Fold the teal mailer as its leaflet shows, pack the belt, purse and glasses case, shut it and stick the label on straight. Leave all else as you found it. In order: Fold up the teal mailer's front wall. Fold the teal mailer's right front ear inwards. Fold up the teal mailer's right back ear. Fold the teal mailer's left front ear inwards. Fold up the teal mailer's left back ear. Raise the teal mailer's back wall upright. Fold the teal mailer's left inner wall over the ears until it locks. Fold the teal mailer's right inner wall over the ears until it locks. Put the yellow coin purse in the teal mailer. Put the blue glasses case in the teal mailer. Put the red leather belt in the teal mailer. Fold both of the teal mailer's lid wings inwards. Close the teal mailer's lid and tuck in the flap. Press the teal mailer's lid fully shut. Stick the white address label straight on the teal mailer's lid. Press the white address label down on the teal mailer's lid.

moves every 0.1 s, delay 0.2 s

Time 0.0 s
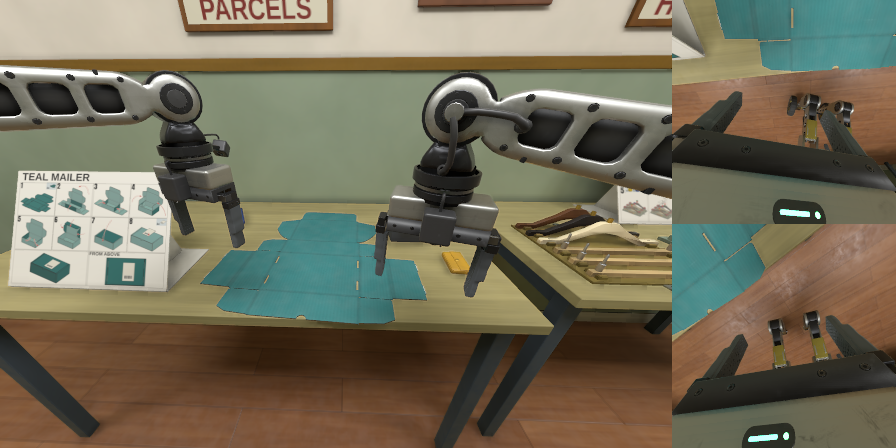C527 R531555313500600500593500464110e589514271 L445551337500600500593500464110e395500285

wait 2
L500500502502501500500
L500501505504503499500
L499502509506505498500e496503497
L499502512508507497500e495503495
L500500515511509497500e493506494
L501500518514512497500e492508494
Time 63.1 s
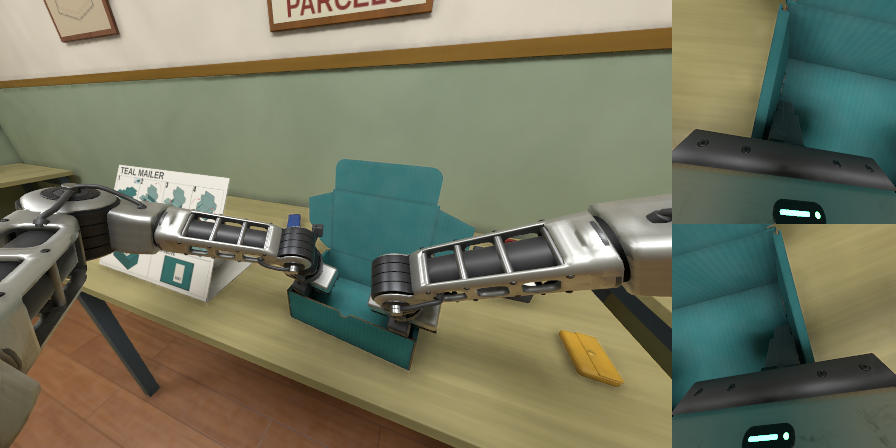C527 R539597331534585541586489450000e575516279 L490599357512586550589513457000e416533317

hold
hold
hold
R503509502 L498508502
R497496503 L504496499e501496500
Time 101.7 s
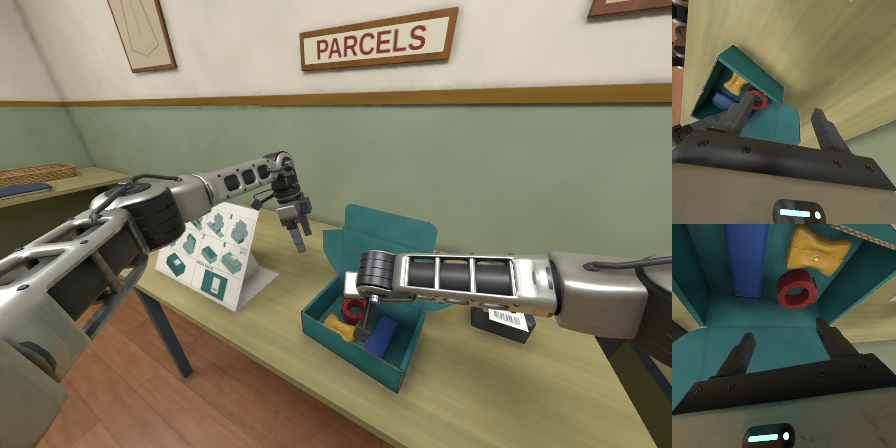C527 R525598347505581559400500508085e581534278 L480583383525597497507502600081e432533322

R542492473496492500500e545487471
R543491474496490500497e545485465
R545491476495483500500e544488459
R545491477495477500497e542490453
R544491479495475501500
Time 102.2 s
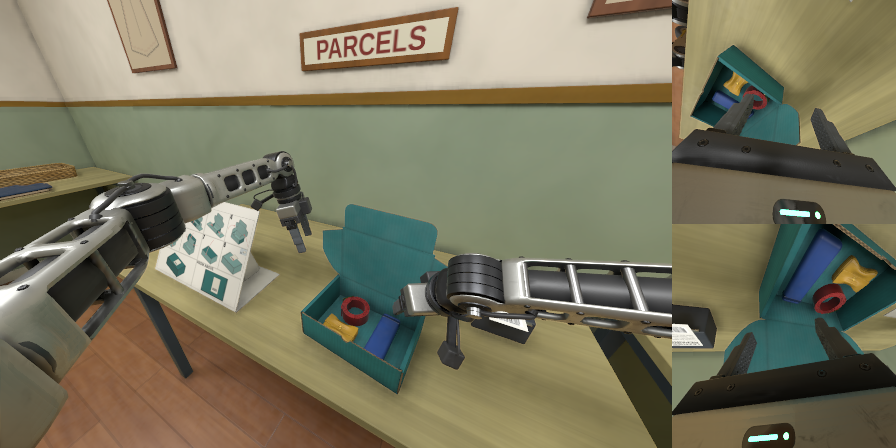C527 R549593333494584553401501487082e607527261 L480583383525597497507502600081e432533322

R541491481495476501500
R527493489498484501500
hold
hold
hold
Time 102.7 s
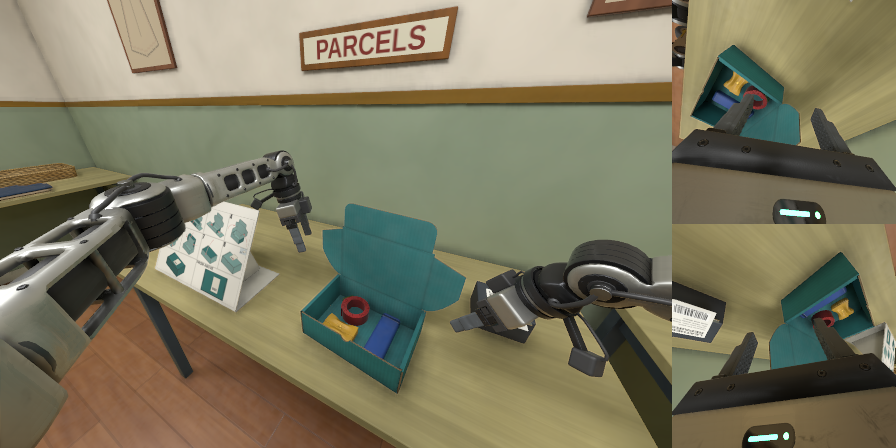C527 R565589325476587544410498456080e619526243 L480582383525597497507502600081e432533322

hold
R500501515 L514500507
R499501529 L527500512
R492501530 L531501505
R485500522500500500460 L526500495500500500460
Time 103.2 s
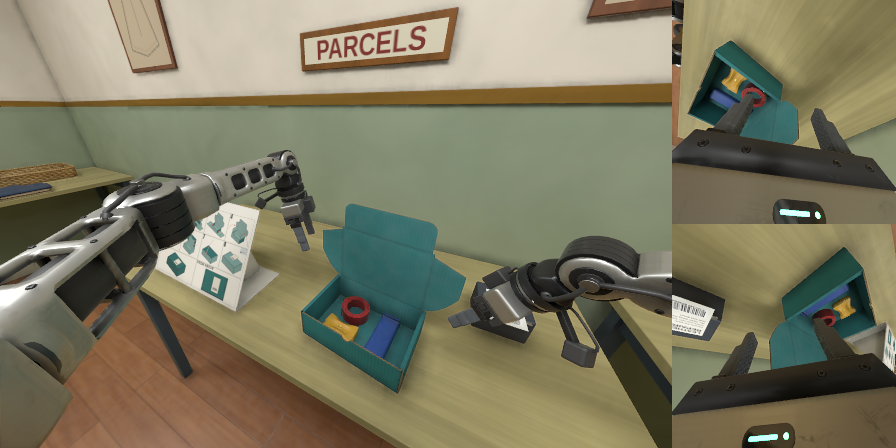C527 R565589330477587544410498456080e618526245 L484582386525597497507502600081e436533323

R487499510 L514499493501500500460
R494499501501500499460 L504500495501500500460
R498500498501500499460 L500500497500500499460
L499500499500500499463
hold
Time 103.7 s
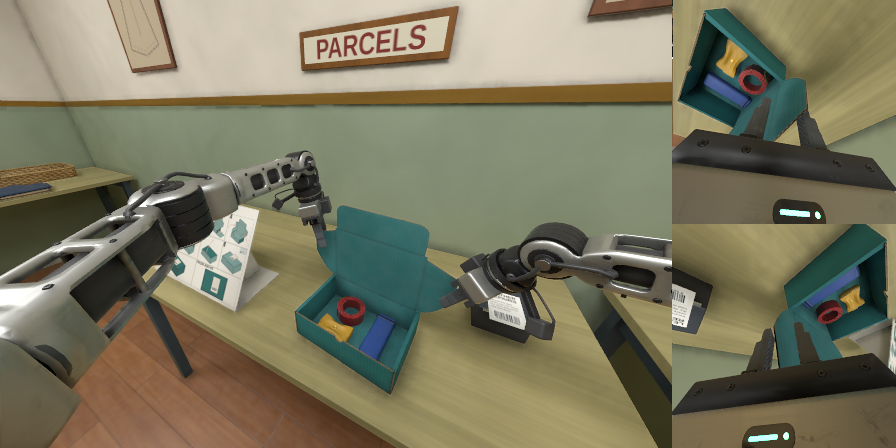C527 R560589337477587544410499456017e612527254 L492582384525597497507501600024e442533323

hold
hold
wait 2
R501500499500503500500 L497501501500497500500
R495501497501513499500 L497501495501487500500
R489501494502524498500 L496501488502475499500
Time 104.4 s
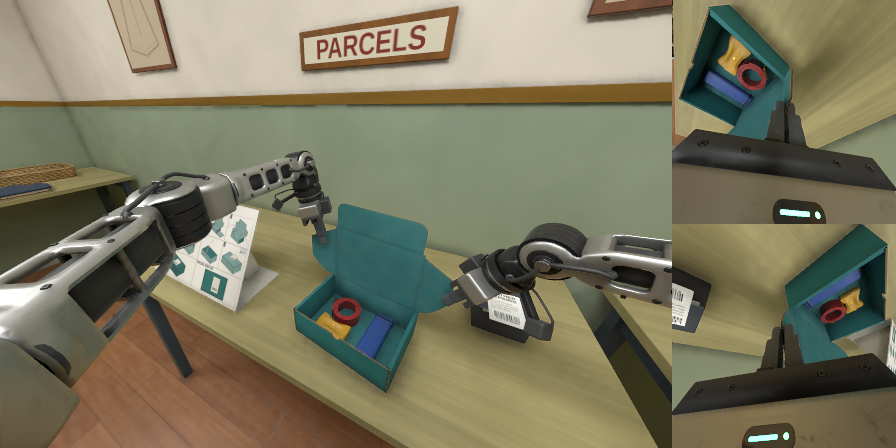C527 R559589337478587545410499456005e612526254 L493582383526597498507501600002e441533323

R483502493503530498500 L497502483502470498500
R481503494504533498500 L500503482503468497500
R480504496504534498500 L503504481503467496500
R480504499505535499500 L505504481502465495500e480495492
R480504501505536500500 L507505482502465494500e488495495
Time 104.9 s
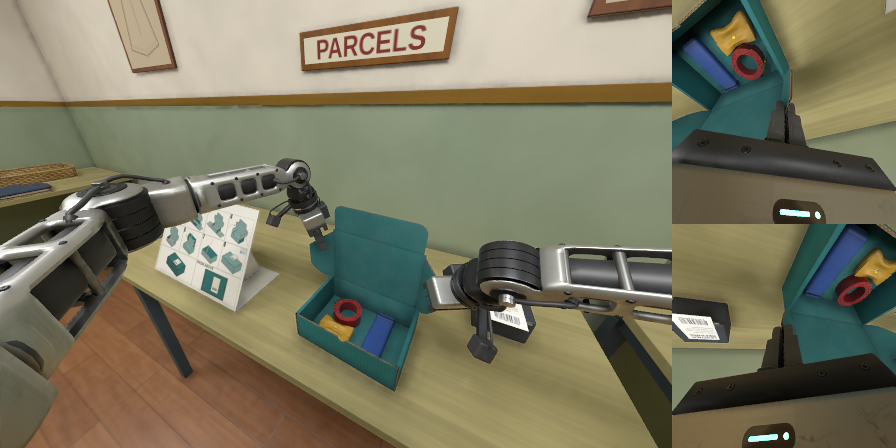C527 R551590334508583555400503509003e603523263 L492583375526595518453496588002e422532319

R481504503506535500500 L508506484502466493500e493498497
R483506502508530499500 L506508485503471492500
R487508499510521497500 L502510486505480491500
R491510495511512494500 L498513487508488490500
R494512493513505492500 L494516487510494490500
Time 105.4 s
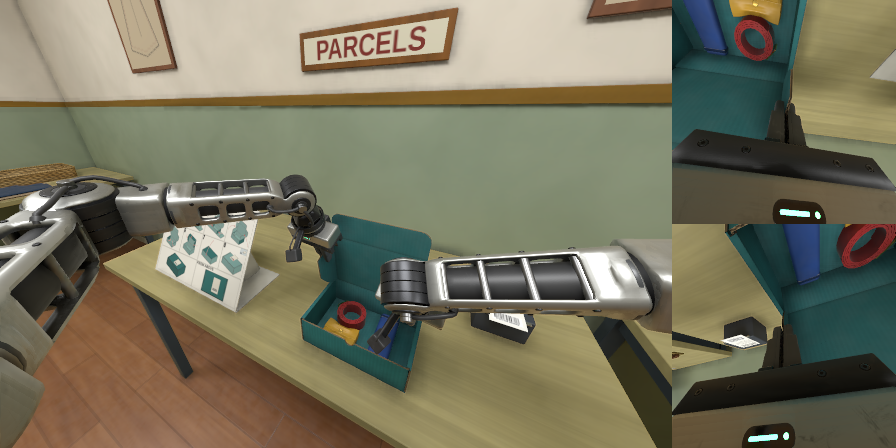C527 R542593334538575553420498560002e585526276 L495585367523590538415500552002e418531317

R495514492513500490500 L492519488512500490500
R497515492512496489500 L490521490513505492500
R499515491510494488500 L490522492513507494500
R501514493508494488500 L491521494511506496500
R501512495505496491500 L492519495508505498500
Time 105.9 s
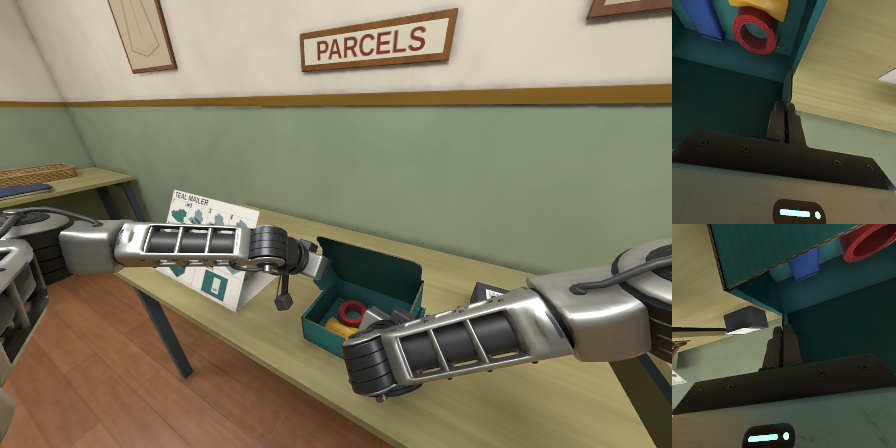C527 R539600330551547572419496559002e570534282 L491592361540567563414502552002e402540307

hold
L497510499498501502516
R502501502498501501500
hold
R500499500 L500500501499501501500
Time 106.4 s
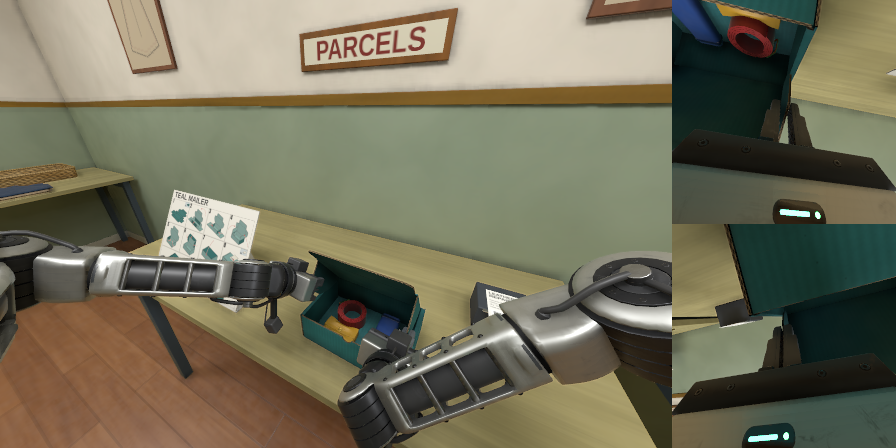C527 R539603328551540576417500556002e567537282 L489596359544560566417500555018e398543303

L497495497497501502500
L490484486492500505500
L487475479490503509504
L494471482493512512500
Re499501501 L502470489496519512504e499481499
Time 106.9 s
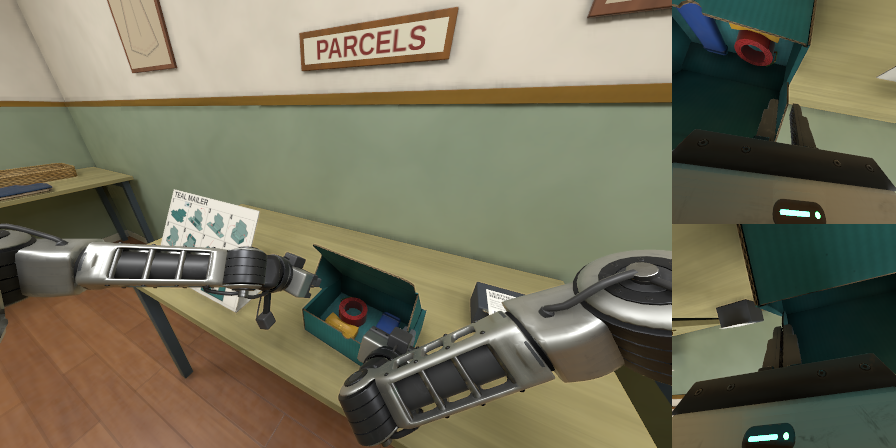C527 R539603328551540576417500556002e567537283 L486590354541570559418499557023e396539301

L504470491497521512500
L504470491497522513504
L504470491497522513500
L505470491498522512505
L504470490498521512500
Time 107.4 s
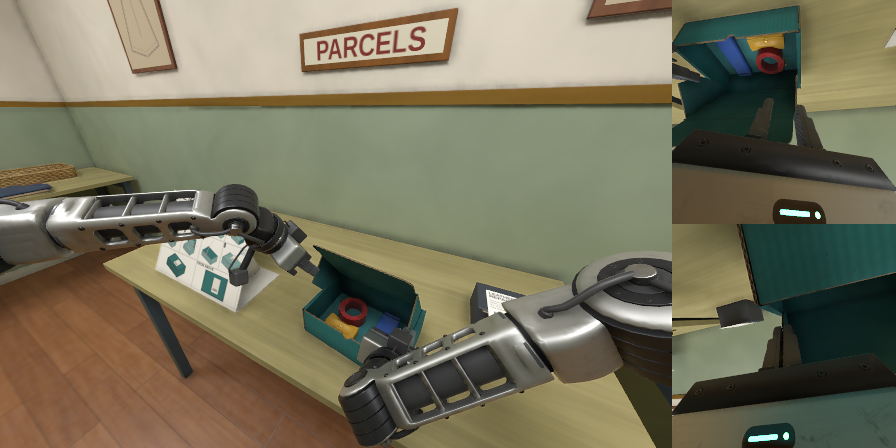C527 R539604328551540576417500556002e567537283 L487575349541582540444488582031e396532301

L505470490497521512504
L507472492497522512500
L510478496498522512508e525481514
L517486501498521513500
L524493505498521513507
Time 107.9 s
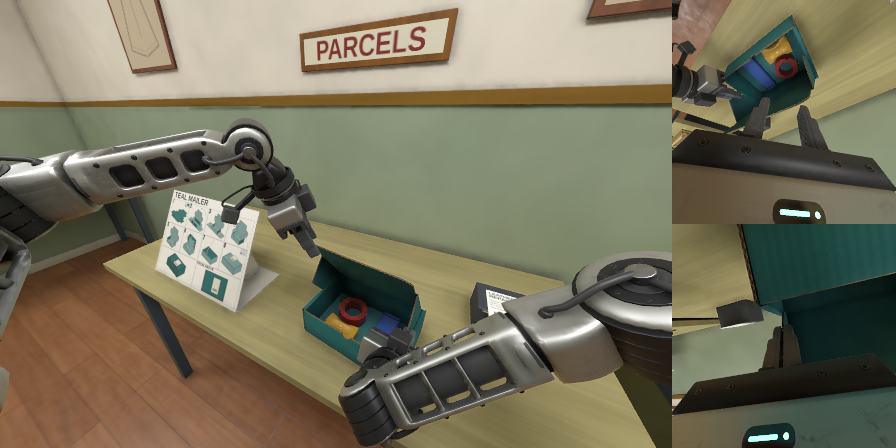C527 R539603328551540576417500556002e567537283 L490559344534592520485484598048e404523307

L529498508497521512500
L530500510497521512508
L530501510498521512500
L530501510498521512507
L530500510498521512500
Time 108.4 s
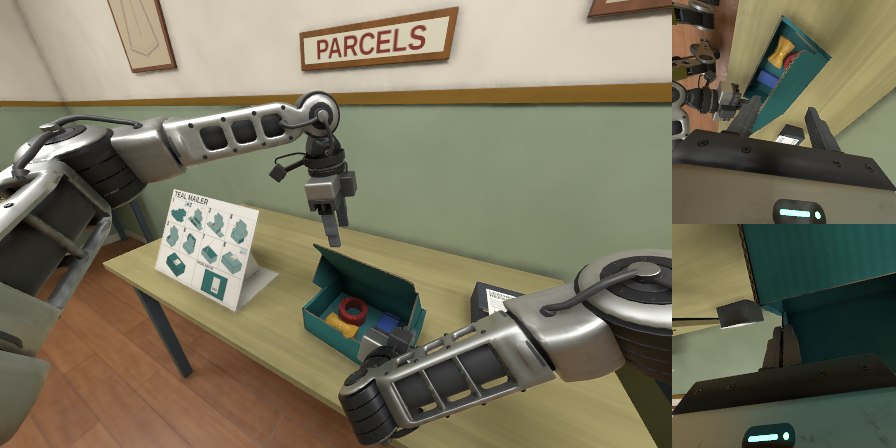C527 R539603328551540576417500556002e568537283 L506555348514599504533492594063e433514318

L526500508499518510500
L514500504500510505500
hold
hold
hold
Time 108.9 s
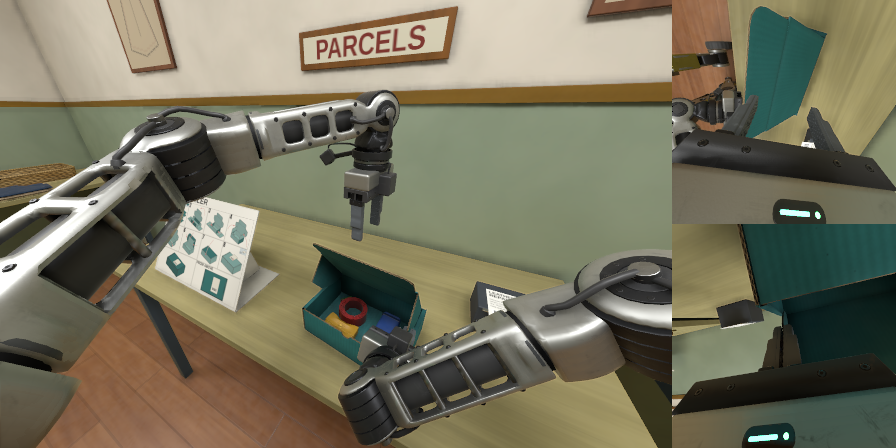C527 R539603328551540576417500556002e568537283 L516555351500600500556500583070e453513320

hold
L503522502500501500500
L505542503
L500537497500501500500
L493520489
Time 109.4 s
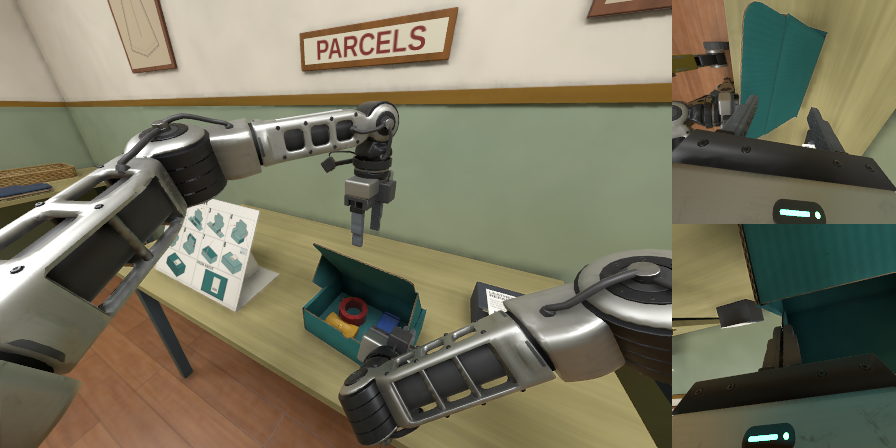C527 R539603328551540576417500556002e568537283 L517562352500600500557500582070e453515321

L492514487
L492518488e488504501
L492522489e488505501
L492523489
L495523494
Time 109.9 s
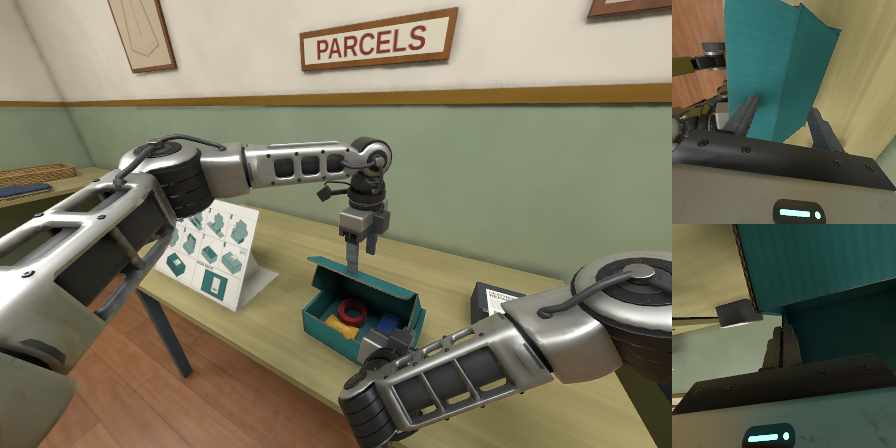C527 R539603328551538577417500556002e567537283 L514573347500600500557500582069e447520322

L499522500
L502522504
L503520506
L504518508
L505516509502500499500
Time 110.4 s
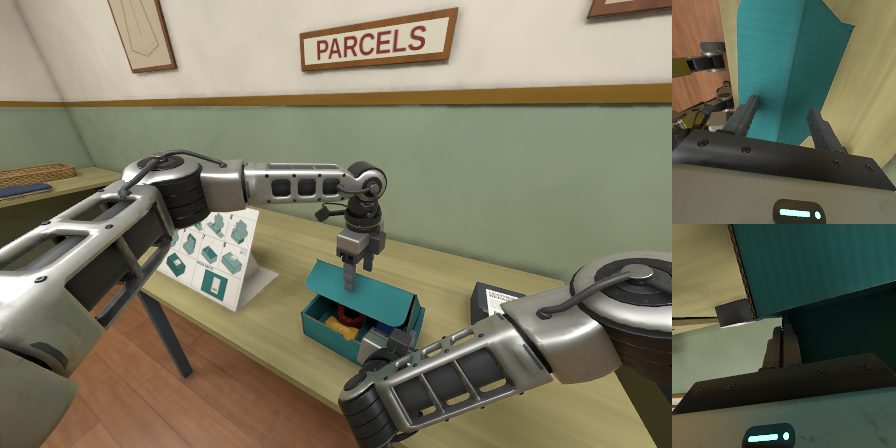C527 R539603328551538577417500555002e567537283 L514584346500600500557500582069e446525323

L506514511512500492500
L507511511521500485461
L504506506516500488500
hold
hold
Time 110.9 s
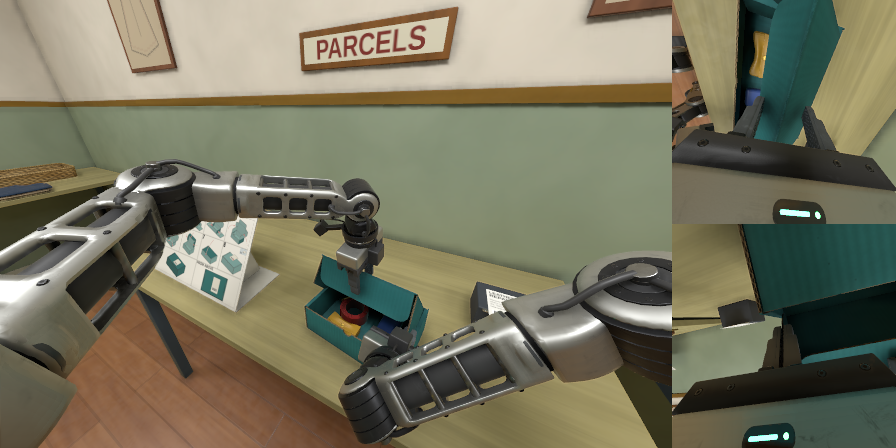C527 R539603328552541575418501557002e568537283 L517589351514597520555476580033e439527323

hold
L501502500
hold
hold
R499498500502499499514
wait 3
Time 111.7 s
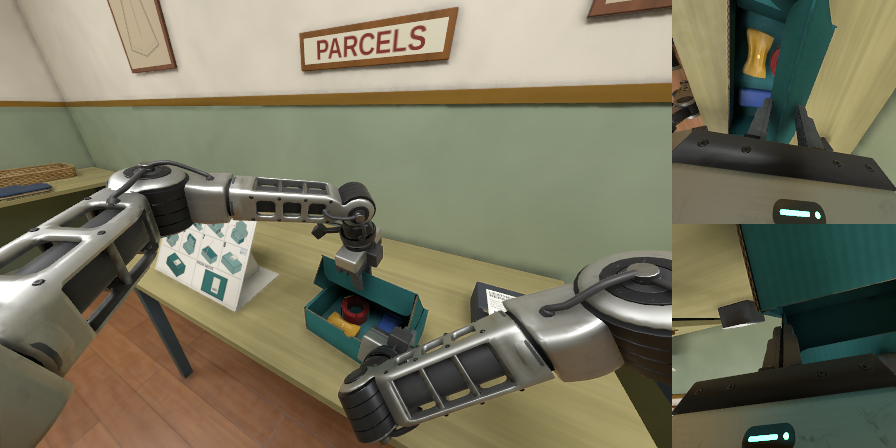C527 R539603328552540576417500556016e567537283 L517589351515597521555475579032e439527322

R497501496497499502500
R492501490490499506500
R490499486485500508500
R489499484484500509500
R499500484488499507500 L500502501500500500500
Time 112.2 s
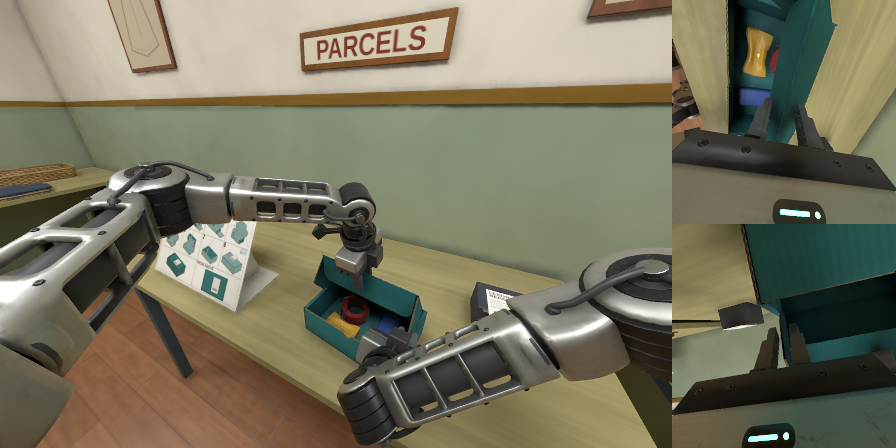C527 R536603325548549572417501555016e570535282 L517589351515597521555475579032e439527323

R517503485494500503500
R534504488e531493489
R546502493500500500500e537488484 Le501498500
R539500497e531488485 L499504499503500498500
R519500499e516494492 L496509495508500495500
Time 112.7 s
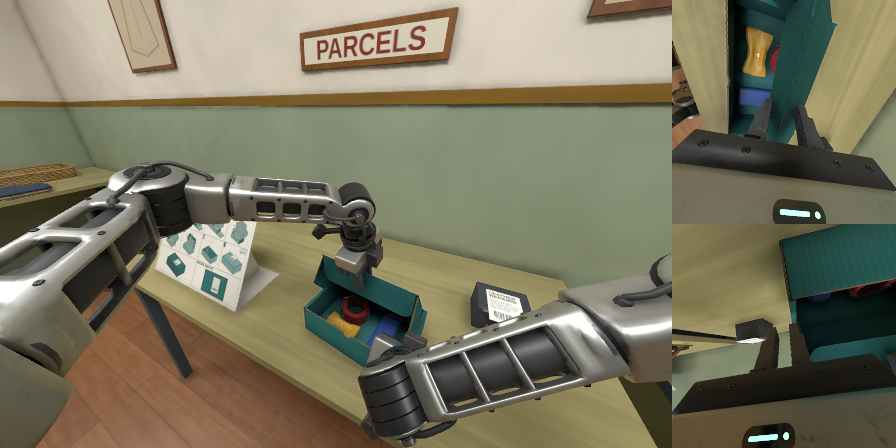C527 R545603318544563564416502555016e585530277 L517588351515597521555474579032e439526322

L493514492512500492500
L492517492514500490500
L493518492515500490500
L494518493514500490500
L495518493514500490500
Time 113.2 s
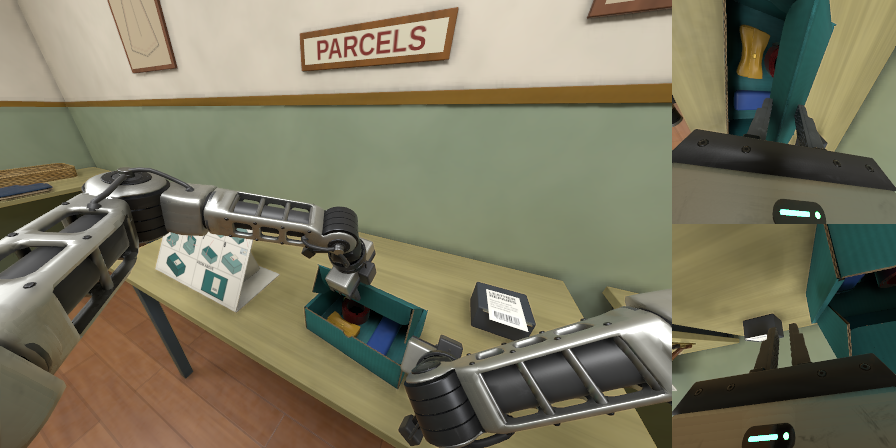C527 R553603317544563564416502555016e589529275 L514595347528588540550452572033e428531320

L496518494513500491500
L497515495508500494500
L498511496
L498508497495500503500
L497505497488500508490
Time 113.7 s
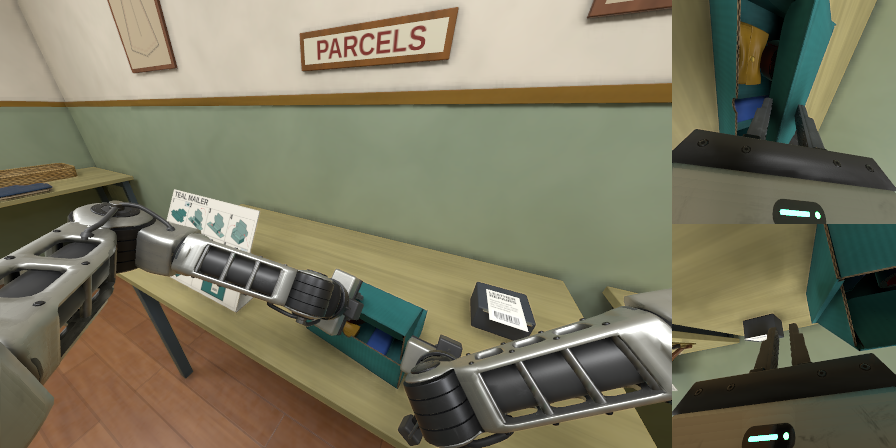C527 R553603317544563564416502555016e589530275 L512602344540572557541431559033e422540318

Re500499500 L496502496485500511508e512481505
Re500499500 L495503494484500512500e514481505
L496501495484500511508
L496501494484499511500
L495500493484499511511
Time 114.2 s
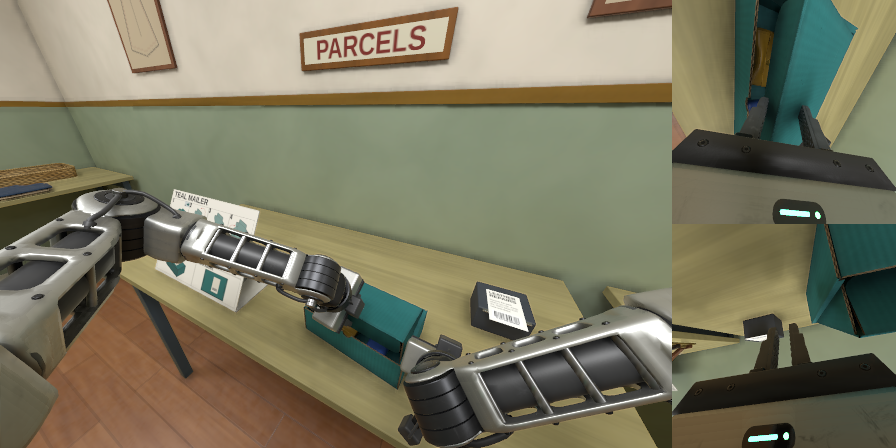C527 R552603317544563564416502555016e588529275 L510604341527588539551452572051e427533320

L494502492484500511500
L495505492486500509514
L496509493489500507500
L497512495492500505500
L498515497496500503500
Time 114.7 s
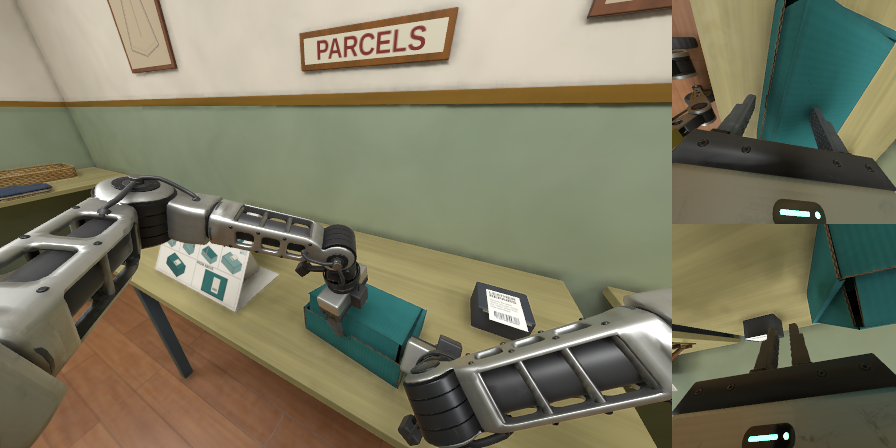C527 R552603317544563564416502555016e588529275 L508605338510599514556483581078e434532322

R512497500497497496503 L499514498
R532492500493492490500 L499511499
R546488500490489485500 L500508500500500500503
R550487500488488484500e523470476 L500506500
R549487501488488484504e525477473 L500500501
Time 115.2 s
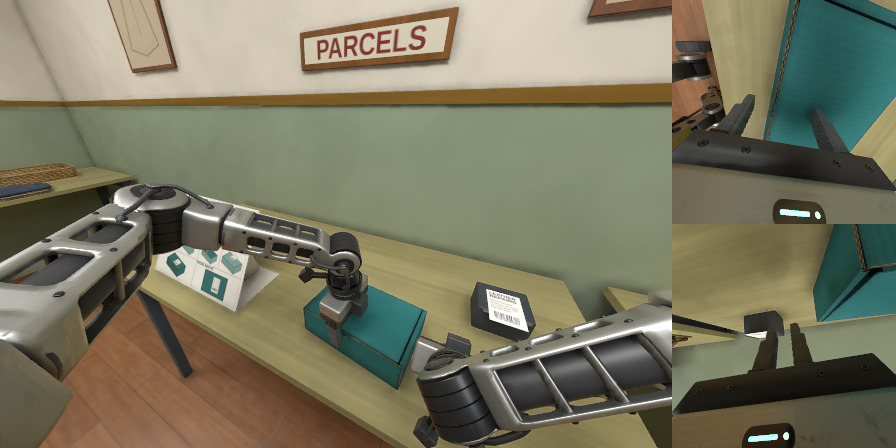C527 R559602317545563564414511550019e593526272 L507611336506599509557489582078e435534322

R549487500489488484500e531492468 L500494500
R550488500488488483500e535503464 L499480501
R550487500488488483500e532507462 L496464502
R549488500489488483504e530509460 L485464506
R549488500489488483500e526512460 L468477512e472488492
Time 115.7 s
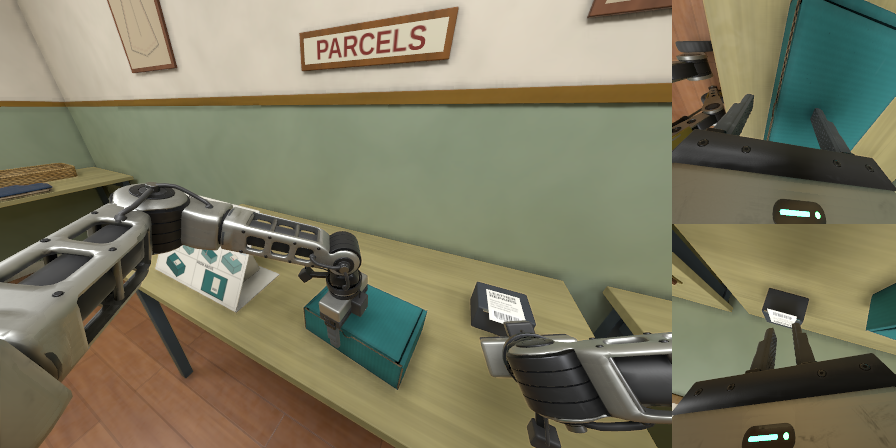C527 R587595317550562561415547523023e609517255 L507608337506599509557489582081e435533322

R549487500488488483500e522513461 L457488516e463493487
R549487500488488483500e518515463 L452494518
R549488500489488483505e515515464 L451495518
R549488500489488483500e511511468 L451495519
R549488500488487483500e507508473 L451495519
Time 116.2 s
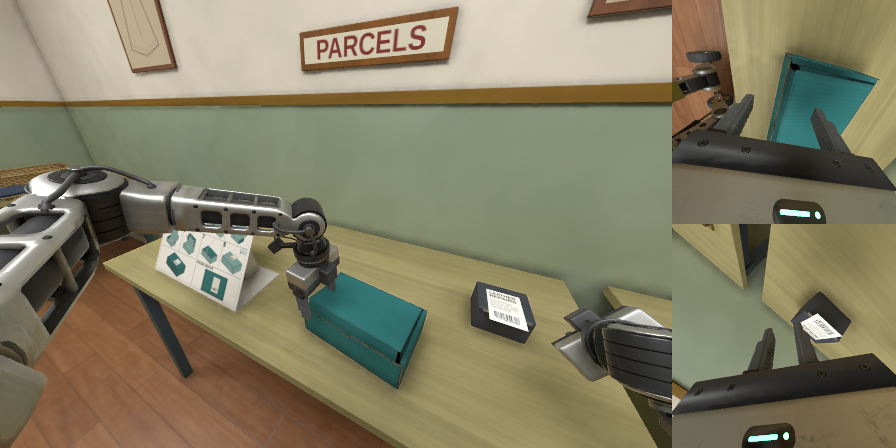C527 R617587317556558559435575489032e624525229 L486596344507599509557489582081e414528314

R549487500488487483500e505507476 L451495519
R538490500491491487500e503504483 L462496514
R517495500496496494500e501503494 L482498507
R503499500499499499503e500500499
R500501500500500500500e500499500
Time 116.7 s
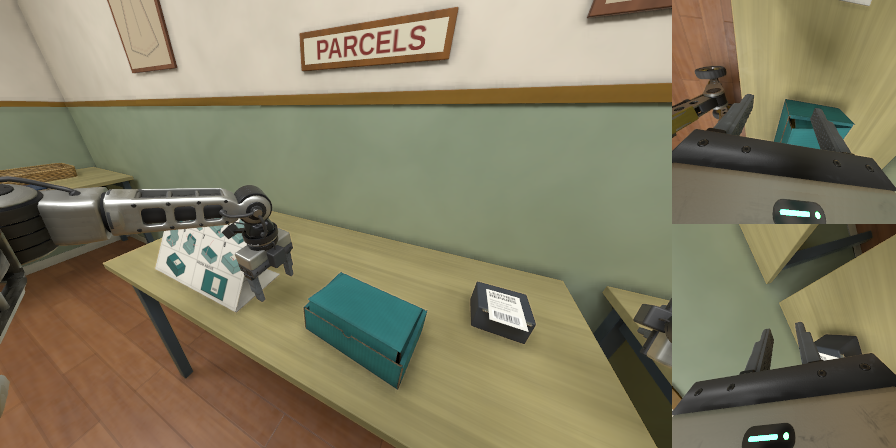C527 R641581317560553560462585463032e627528218 L463593353507599508557489582081e402529306

R499500500
hold
hold
hold
L519501495500500500481
L538502490500500500462
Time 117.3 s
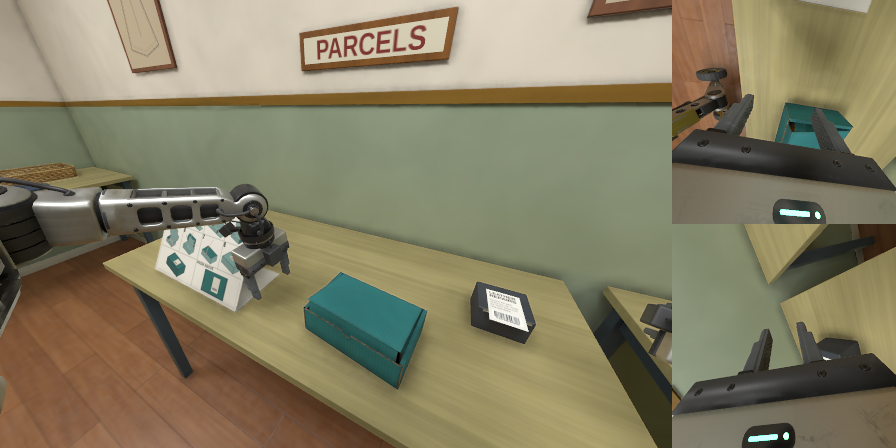C527 R641581317560553560463585462035e627528218 L462594354506599509557489582081e402529306

L545502488
L544502488500500500481
L543502488
L543502488500500500484e534495516
L543502488
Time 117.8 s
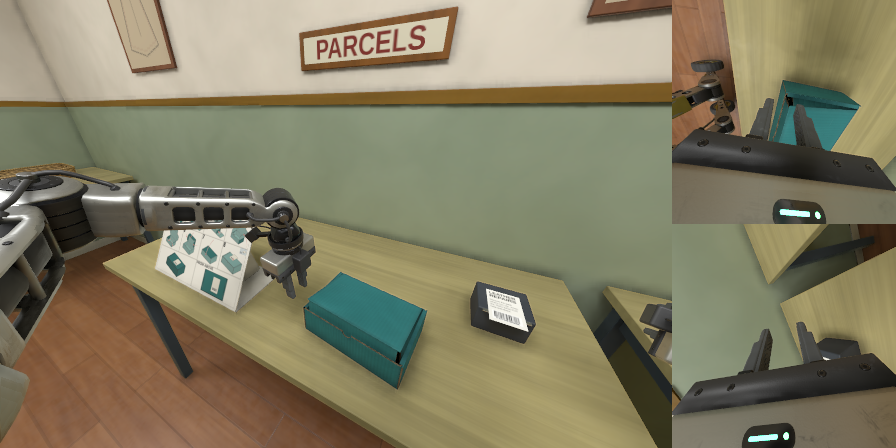C527 R641581317560553560463585462035e627528218 L483595348506599509557490582023e416528315

L542504489500500500495
L537513489
L530520490
L517515494
hold
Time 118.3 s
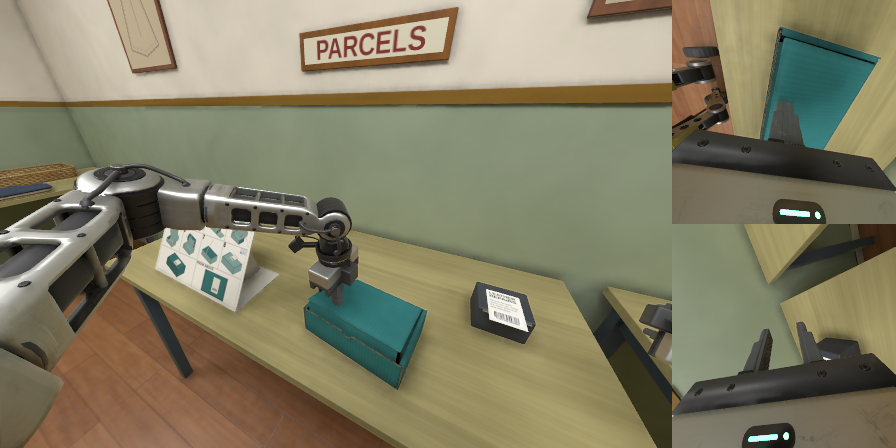C527 R641581317560553560463585462035e627528218 L505599342505600508557490582000e435529322

L500500500
hold
hold
L499502500
L499505500
L500506500
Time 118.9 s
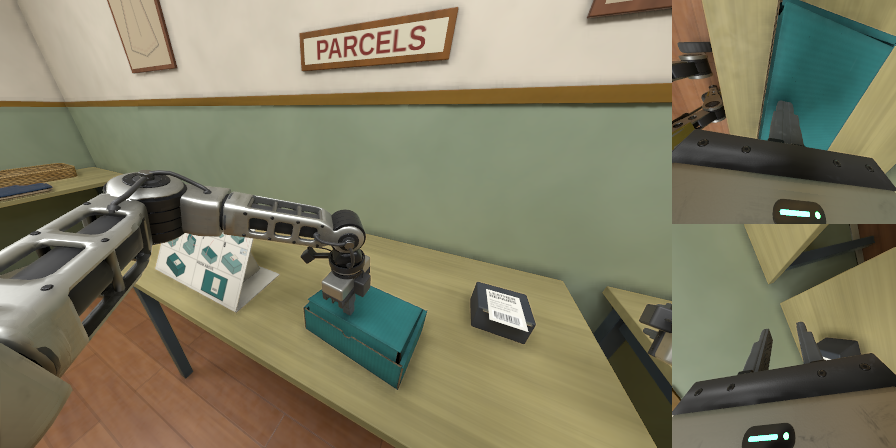C527 R641581317560553560463585462035e627528218 L508602341506599508557490582000e436530322

L500506500
L500506500
L500506500
L500506500
L500506500
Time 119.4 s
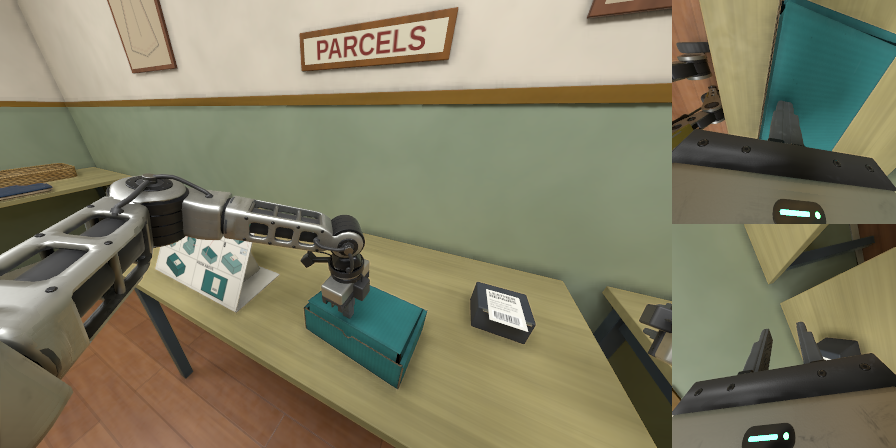C527 R641581317560553560463585462035e627528218 L508604341506599508557490582000e436531322

L500506500
L500506500
L500506500
L500506500
L500506500
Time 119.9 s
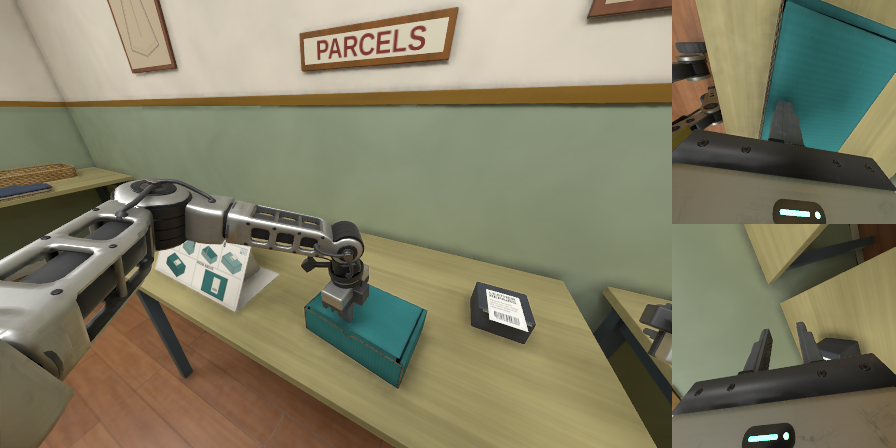C527 R641581317560553560463585462035e627528218 L508608340506599508557490582000e437533323

L500506500
L500506500
L500506500
L500506500
L500506500
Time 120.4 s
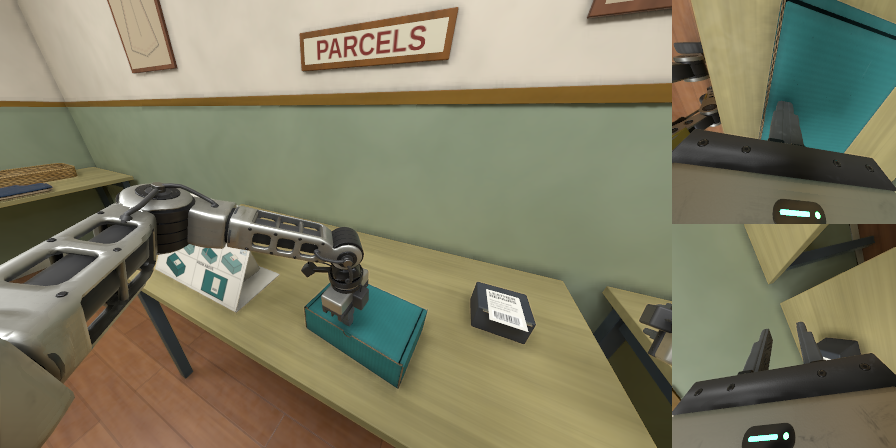C527 R641581317560553560463585462035e627528218 L508611340506599508557490582000e437534323

L500508500
L500509500
L500501501
hold
hold
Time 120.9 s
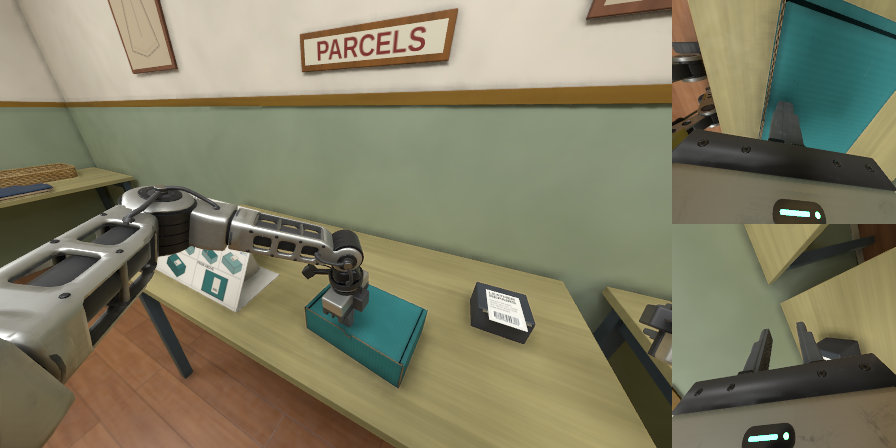C527 R641581317560553560463585463035e627528219 L508612341506599509557489582000e437535323

hold
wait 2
L499500500
L499499500
L499498500
L500497500
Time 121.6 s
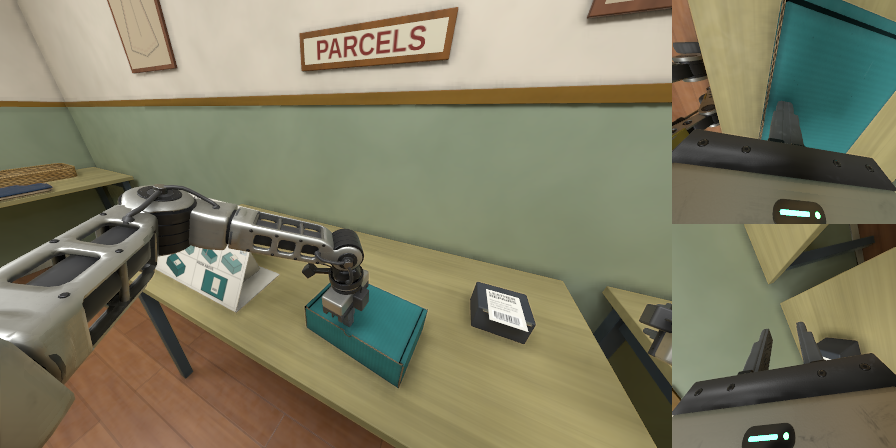C527 R641581317560553560463585462035e627528218 L508611341506599508557490582000e437535323

L501496500
L500495500
L500494500
L500494500
hold
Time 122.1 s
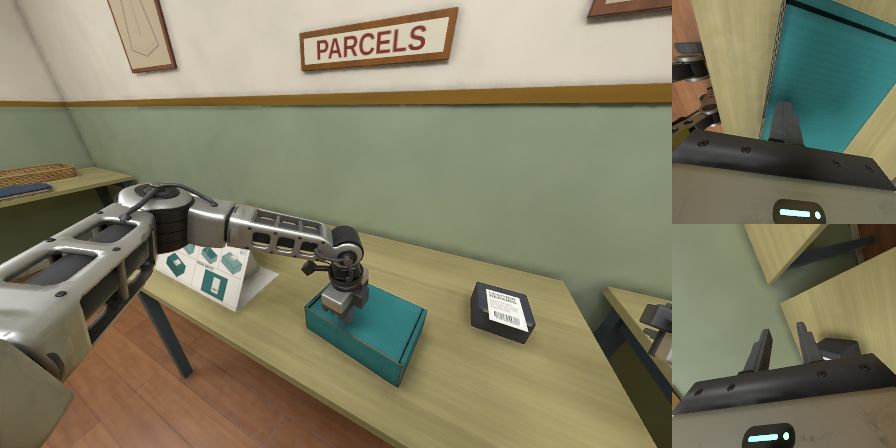C527 R641581317560553560463585462035e627528218 L508609341506599509557490582000e437534323

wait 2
L500500500
L499497500
L495483502
L488470504
L474475510
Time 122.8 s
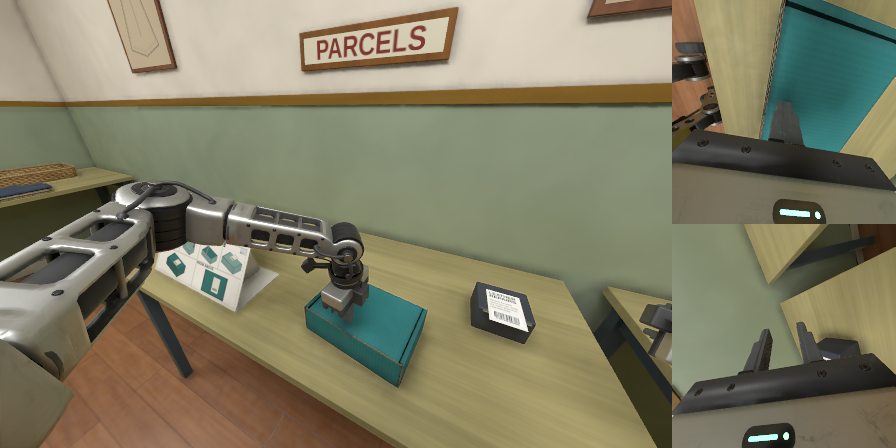C527 R641581317560553560463585462035e627528218 L508608341506599508557490582000e436533322

L460488516
L453495518
L453495518
L453494517e467499484
L453495518500500500500e470497483
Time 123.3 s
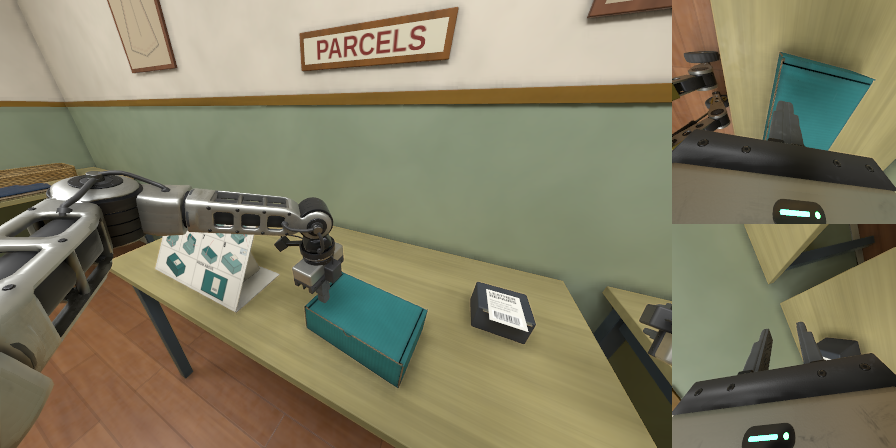C527 R641581317560553560463585462035e627528218 L489597348506599508557490582000e417530316

L453496518
L457495517
L474496510
L491499503
hold
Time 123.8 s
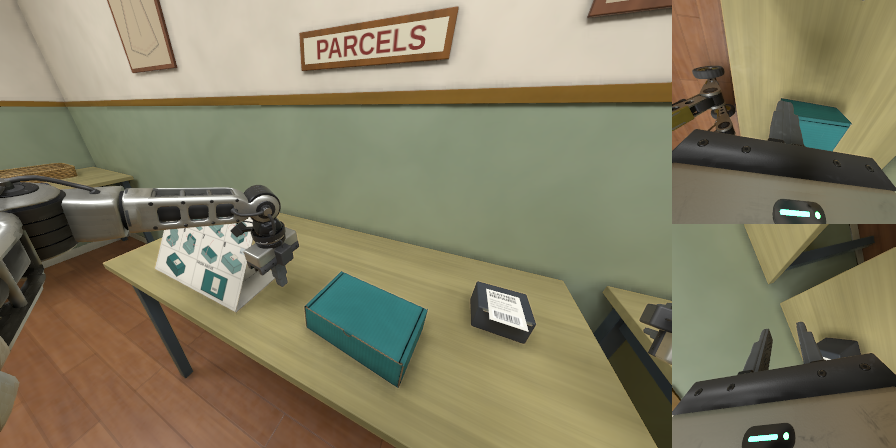C527 R641581317560553560463585462035e627528218 L464594357506599508557489582000e404530308

hold
hold
hold
B497500504
B488500517
B476499535
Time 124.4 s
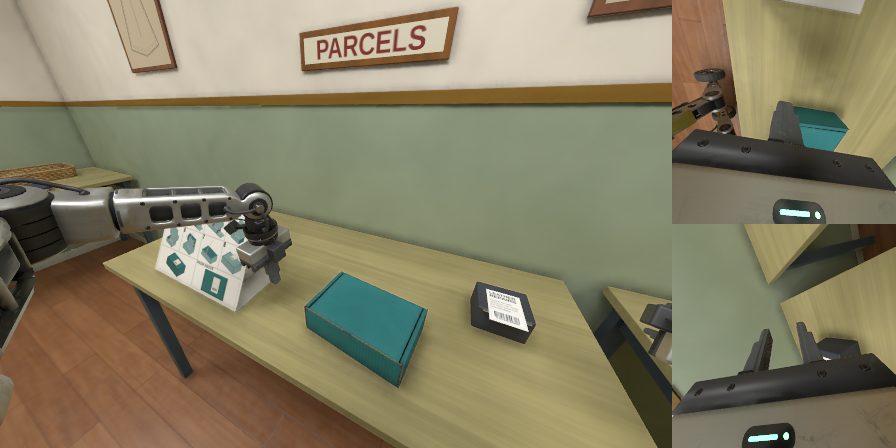C527 R641581317560553560463585462035e627528218 L463594357506599508557490581000e404530308

R498498499 L498499499 B465498550
R498498500 L498499499 B459498559
L499500499 B457498562
B459498559
B466498549
